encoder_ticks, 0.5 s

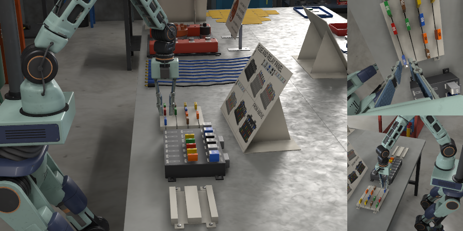R joints -14 33 23 112 -20 39 -40, 409 236 878, -1 -1 -100, 100 -2 -1, 23. Torso joints 352. Base. Camera 387 -1618 1558, 2 93 -36, 100 -4 -3
1894,2421,2307,3327,1823,2495,1591,23,352,0,0,2048

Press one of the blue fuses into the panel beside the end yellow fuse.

1895,2427,2310,3331,1819,2484,1581,23,351,0,0,2048
